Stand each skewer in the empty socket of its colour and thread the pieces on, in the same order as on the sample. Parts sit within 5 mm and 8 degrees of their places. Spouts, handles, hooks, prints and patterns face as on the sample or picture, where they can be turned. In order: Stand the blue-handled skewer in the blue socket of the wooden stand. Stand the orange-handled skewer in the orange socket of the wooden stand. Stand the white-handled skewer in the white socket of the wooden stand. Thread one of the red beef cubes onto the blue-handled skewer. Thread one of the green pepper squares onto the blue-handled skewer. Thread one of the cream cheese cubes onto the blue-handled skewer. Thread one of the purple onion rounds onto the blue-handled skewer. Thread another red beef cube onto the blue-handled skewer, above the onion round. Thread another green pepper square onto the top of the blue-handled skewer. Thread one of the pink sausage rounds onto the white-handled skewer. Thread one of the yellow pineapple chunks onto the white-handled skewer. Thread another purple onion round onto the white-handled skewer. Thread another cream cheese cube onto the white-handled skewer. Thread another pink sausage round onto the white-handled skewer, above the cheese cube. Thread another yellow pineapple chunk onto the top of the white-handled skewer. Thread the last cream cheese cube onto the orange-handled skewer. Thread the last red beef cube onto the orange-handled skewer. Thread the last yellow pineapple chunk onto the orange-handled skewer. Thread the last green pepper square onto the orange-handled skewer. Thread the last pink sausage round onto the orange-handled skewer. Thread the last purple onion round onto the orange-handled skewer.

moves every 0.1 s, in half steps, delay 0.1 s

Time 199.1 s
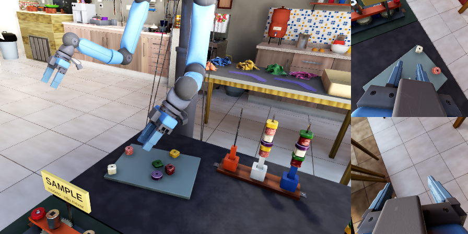C526 R356589503462582457425500566094e428567585 L477603405444579474457499590037e524564498

L410544493499516504500
L417542495496514502500
L435530496496510502500
L459520497498508502500
L482508498
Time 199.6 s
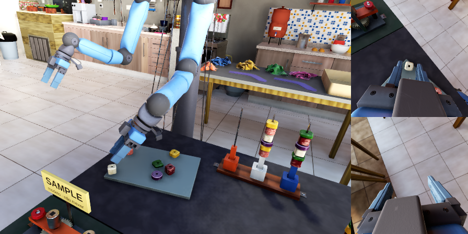C526 R356589503462582457425500566094e428567585 L454615404439577481470500595037e515557490

hold
L500498500
hold
L500502500
L500514500
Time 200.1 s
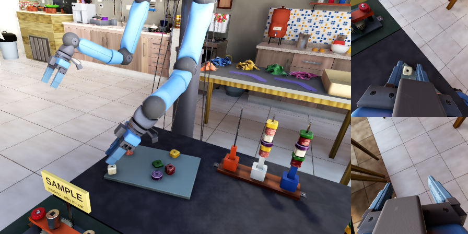C526 R356589503462582457425500566094e428567585 L451616403438577482472500596037e514556488

L500526500500498500500
L502538500
L502542500
L502534500
L500524500
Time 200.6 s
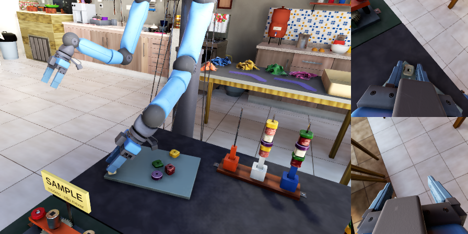C526 R356589503462582457425500566094e428567585 L451625403439577481471500596037e513554486

L500510500
hold
hold
L500500502500500500488
hold
L500500500
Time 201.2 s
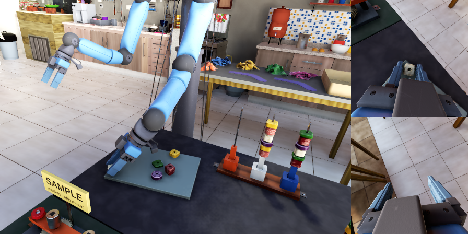C526 R356589503462582457425500566094e428567585 L452627403439577481471500596037e513553484

hold
hold
hold
L500498500500500500497
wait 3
L500484500
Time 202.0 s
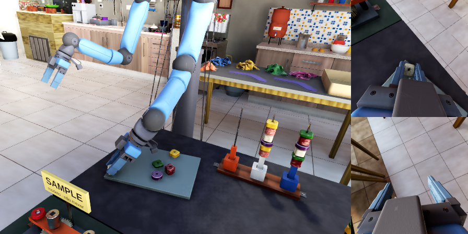C526 R356589503462582457425500566094e428567585 L451627403439577481471500596028e512552484

L502464500
L512438502500498500500
L527420505502494500500
L550422510502488498500
L572434511502484498500
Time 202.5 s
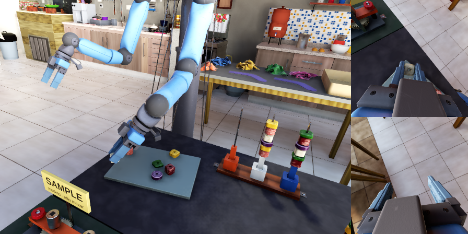C526 R356589503462582457425500566094e428567585 L456613404440577480468500595028e515557490

L586444513502482498500
L592448512502482498500
L590450513504482498500
L590450513502480498500
L590448513502480498500
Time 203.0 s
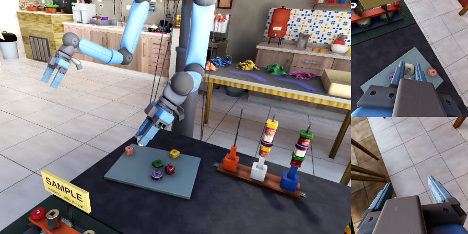C526 R356589503462582457425500566094e428567585 L479597407446579471452499588028e524565501

L592448512502480498500
L592448512500480498500
L592450512500480498500
L593450514500480500500
L590448513500480500500
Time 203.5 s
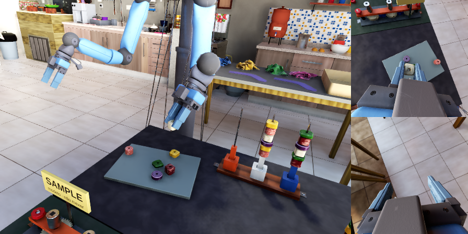C526 R356589503462582457425500566094e428567585 L504583410454580461436500577028e531568506

L590446513500480500500
L592448512500480500500
L592448512498480500500
L592448512498480500500
L594452512498480502500
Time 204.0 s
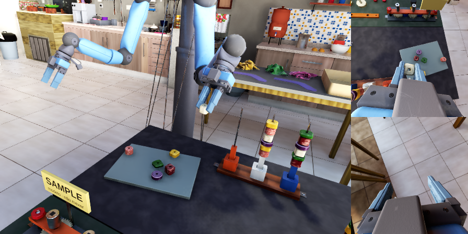C526 R356589503462582457425500566094e428567585 L529569414462579452422501563028e538568507

L597460514498480502500
L597474514496480502500
L590484513496480502500
L570494511498484500500
L547498506498490500500
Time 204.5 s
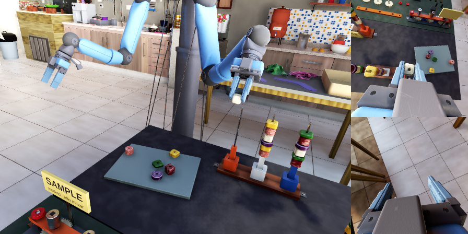C526 R356589503462582457425500566094e428567585 L555561417470577444412500547028e546567507

L523502503
hold
L500500500
hold
L500500500
L500512500
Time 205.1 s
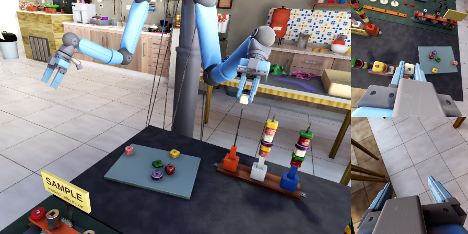C526 R356589503462582457425500566094e428567585 L559561418471577443411500545028e548566507

L500524502
L500528502
L500530500
L500544500
L500562500
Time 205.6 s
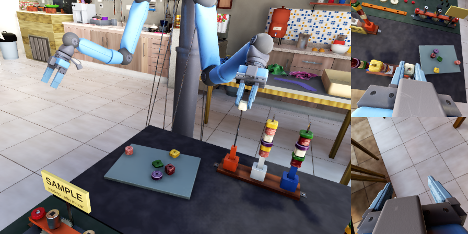C526 R356589503462582457425500566094e428567585 L559568418471576442411500545028e547568510

L500580502
L500592500
L500598500
L500596500
L500588500
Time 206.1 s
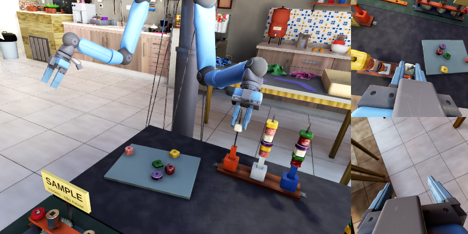C526 R356589503462582457425500566094e428567585 L559589418471576442411500545028e543571519

L500578500
L500560502
L500540502
L500522500
hold
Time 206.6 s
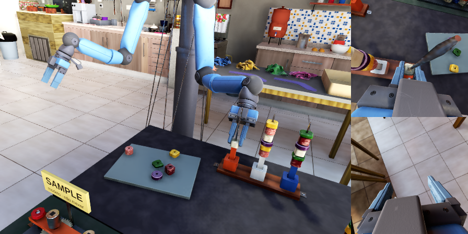C526 R356589503462582457425500566094e428567585 L559604418471576442411500545028e541572523

hold
L500508500502500500513
hold
hold
hold
L500500498
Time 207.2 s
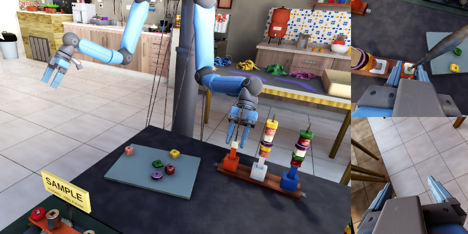C526 R356589503462582457425500566094e428567585 L559605418471577443411500545041e541572523

hold
L503492508
L510482519
L515468536
L517456554500502500500
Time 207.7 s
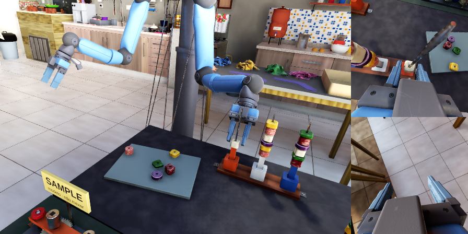C526 R356589503462582457425500566094e428567585 L561603421471577443411500545041e541572523

L499460555500506500500
L465474539502512500500
L430492519502518500500
L404508502502522500500
L394518487500522500500
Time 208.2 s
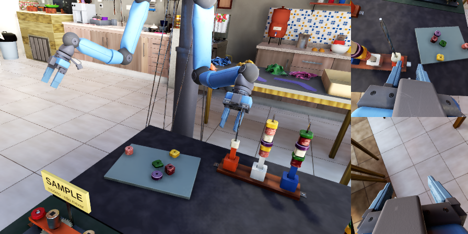C526 R356589503462582457425500566094e428567585 L552596431466577447416500554041e537573530

L394526477500520500500
L401530466500518500500
L408534455500516502500
L413538447498514502500
L418540440498514502500
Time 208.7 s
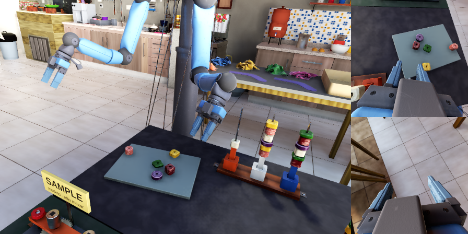C526 R356589503462582457425500566094e428567585 L524604423457578454426500568041e535573528

L422542439498512502500
L424540439498510500500
L435534450500508500500
L453524464500506500500
L475512477498504500500
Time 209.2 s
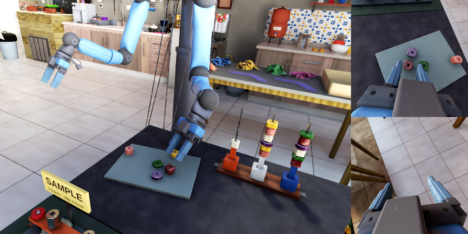C526 R356589503462582457425500566094e428567585 L504615408452577458434500575041e532570514

L491504491
hold
hold
hold
L502514500
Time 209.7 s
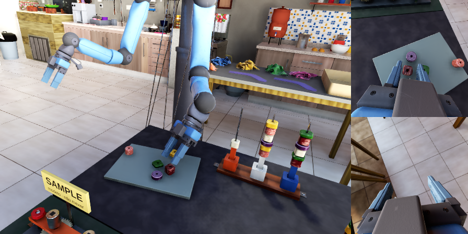C526 R356589503462582457425500566094e428567585 L502616406452577458435500576041e532569511

L502528500
L502538500
L500542500
L500536500
L500524500
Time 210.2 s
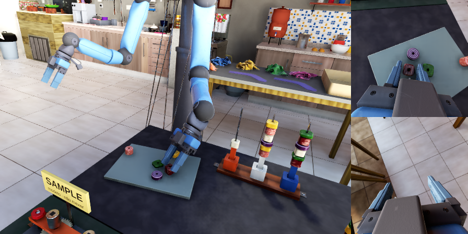C526 R356589503462582457425500566094e428567585 L502625406452577458435500576041e532569510

L500512500
hold
hold
L500498500500500502486
hold
hold
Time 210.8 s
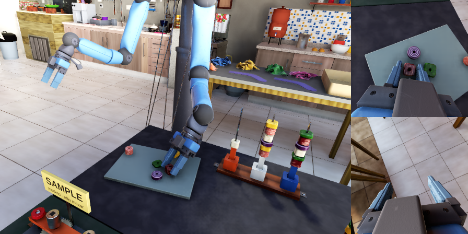C526 R356589503462582457425500566094e428567585 L502627406451576458435500576041e532569510

hold
hold
hold
hold
L502500500500500500497
hold
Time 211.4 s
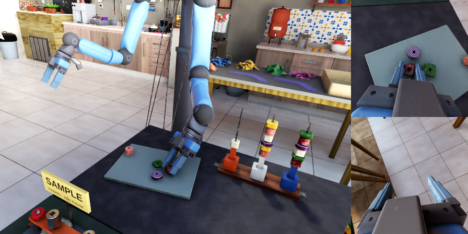C526 R356589503462582457425500566094e428567585 L502627406451576458435500576029e532569510

hold
hold
L500484500
L500464502
L506440501500498498500
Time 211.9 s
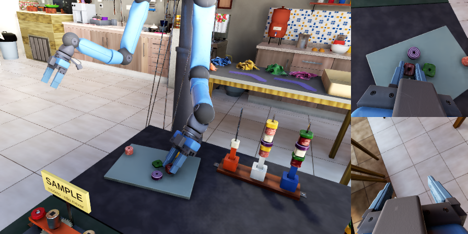C526 R356589503462582457425500566094e428567585 L502625406451576458435500576029e532569510

L515422504500496500500
L531412508500494500500
L546414510502492500500
L556418511502490500500
L560420512500488500500
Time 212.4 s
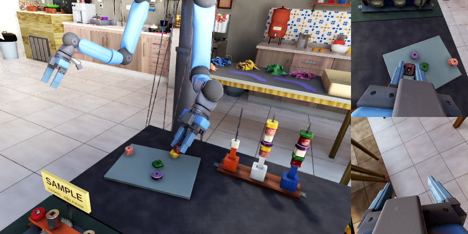C526 R356589503462582457425500566094e428567585 L510603408454577456430500572029e533570513

L562422512500488500500
L562424514502488500500
L562422512502488500500
L562422512500488500500
L562420512500488500500
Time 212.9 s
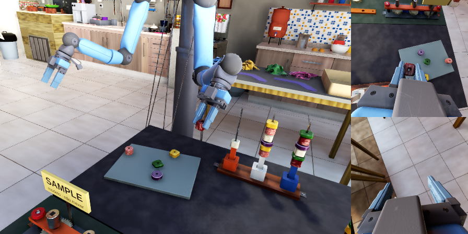C526 R356589503462582457425500566094e428567585 L527582411460577451422500563029e537570512

L564424514500488500500
L571430515500486500500
L577440516500484500500
L583456518498484500500
L583474518498484500500
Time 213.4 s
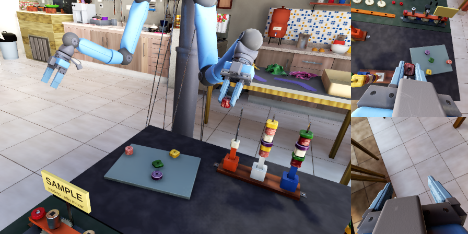C526 R356589503462582457425500566094e428567585 L546563415467577446415500552029e543567507

L566490514500488500500
L541498509500492500500
L521500503
L506500501500498500500
L500500500
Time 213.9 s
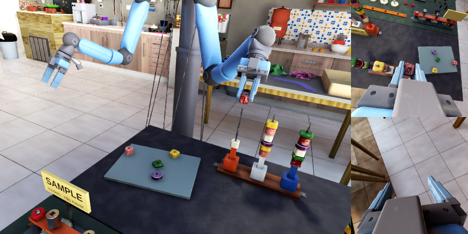C526 R356589503462582457425500566094e428567585 L559561418471577443411500545029e548566507

hold
L500502500
L500512500
L498522502
L498526502
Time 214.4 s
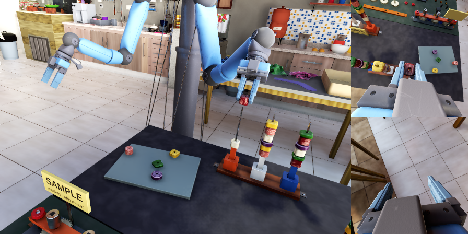C526 R356589503462582457425500566094e428567585 L559563418471577443410500545029e548567508

L500528500
L500534500
L500544502
L500564502
L500580500
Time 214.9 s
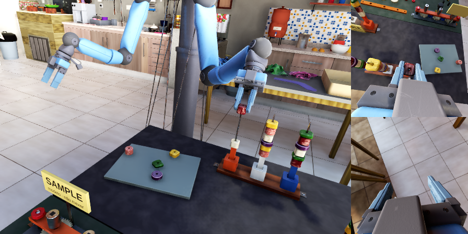C526 R356589503462582457425500566094e428567585 L559572418471576442411500545029e546569512

L500590500
L500590500
L500582500
L500570500
L500552500
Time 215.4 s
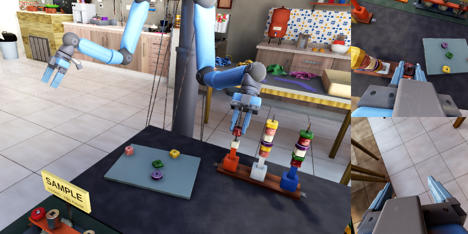C526 R356589503462582457425500566094e428567585 L559593418471576442411500545029e542571520

L500536500
L500522500
hold
hold
hold
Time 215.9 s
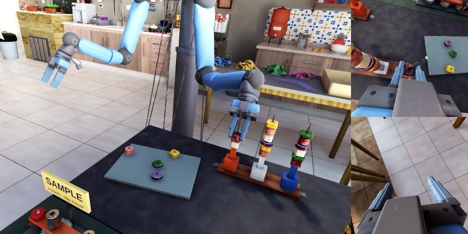C526 R356589503462582457425500566094e428567585 L559598418471576442411500545029e541572522

L500514500502500500515
hold
hold
hold
L500498502
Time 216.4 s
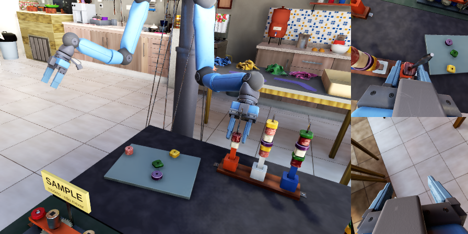C526 R356589503462582457425500566094e428567585 L559600418471576442410500545044e541572522

L506492515
L514490532
L525486555
L529486571
L512492565500502500500
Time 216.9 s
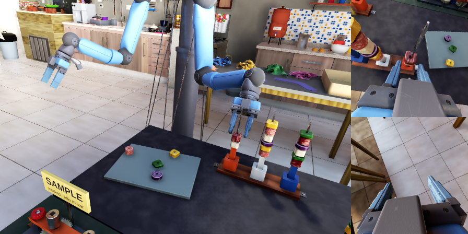C526 R356589503462582457425500566094e428567585 L563598427471576442410500544044e540573526

L488504548
L455516526500504500500
L427526509500506500500
L409532502502506500500
L401532497500506500500
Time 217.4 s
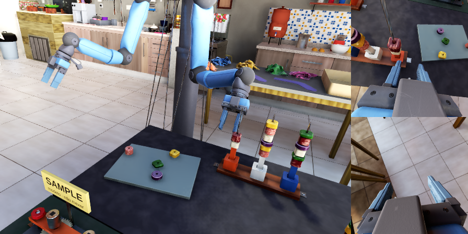C526 R356589503462582457425500566094e428567585 L553601436470577443412500548044e534574537

L398530491500506500500
L400532489500506500500
L400532489500508500500
L400532491500508502500
L402530490500506502500
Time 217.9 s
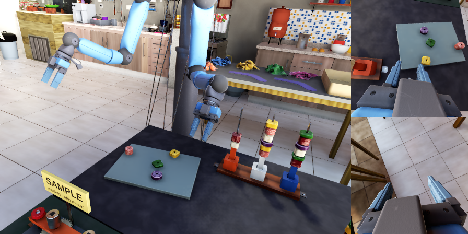C526 R356589503462582457425500566094e428567585 L525610434466577446415500553044e531574544

L408528490498506500500
L431522493
L455514496500502502500
L477506497500502502500
hold
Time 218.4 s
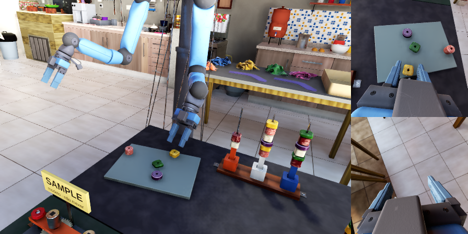C526 R356589503462582457425500566094e428567585 L506616432464577447417500556044e532574543

hold
hold
hold
L500514500
L500528500
L500540500
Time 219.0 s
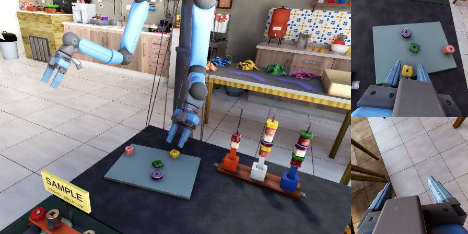C526 R356589503462582457425500566094e428567585 L506617432464576447417500556044e532574543

L500542500
L500534500
L502524500500498500500
hold
L500504502
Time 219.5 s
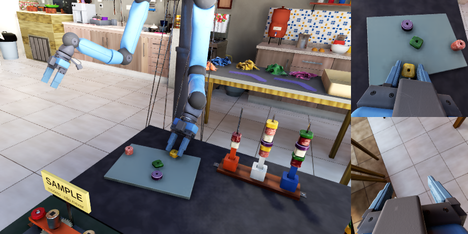C526 R356589503462582457425500566094e428567585 L506627432464576447417500556044e532574543

hold
L500500500500500500486
L500498500
hold
hold
hold
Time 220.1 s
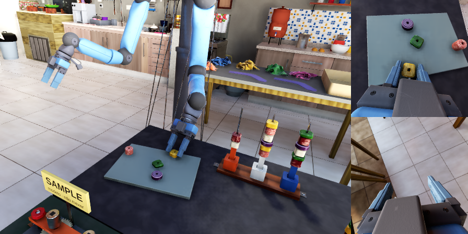C526 R356589503462582457425500566094e428567585 L506627432464576446417500556037e532574543

hold
hold
L500500500500500500497
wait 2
L500482500
L502460500
L510432497
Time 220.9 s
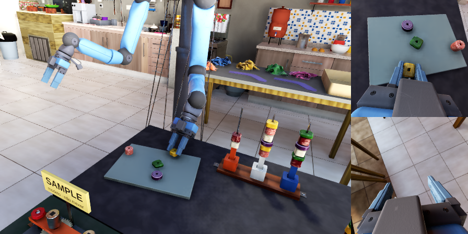C526 R356589503462582457425500566094e428567585 L506625432464576446417500556032e532574543

L520412495
L535404491500498500500
L551408485500496500500
L560412484500496500500
L564412484502496500500
